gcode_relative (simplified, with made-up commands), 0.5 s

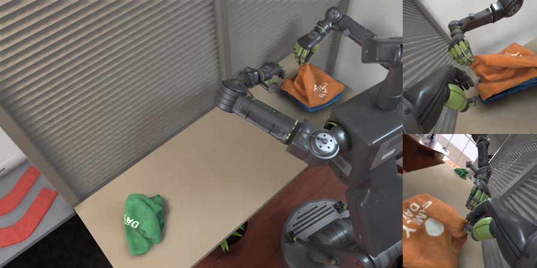R 523 -131 141, -7 37 -93, -8 92 37, 1, tips 16 41 124, 22 57 126, 5 56 125, -12 51 122, -28 52 109. L 519 4 115, 8 -44 -90, -24 86 -44, 24, tips 15 -27 125, 21 -66 125, 4 -67 126, -13 -67 122, -28 -69 109. Base. Camera -395 748 1290, 57 -22 -79, -49 -87 -12

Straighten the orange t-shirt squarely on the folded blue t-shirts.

T1 G91 G1 X-1.8 Y-0.1 Z1.9 A0.0 B0.0 C0.0 S0.0
T2 G91 G1 X3.9 Y-0.4 Z0.9 A0.6 B0.0 C-0.1 S24.7
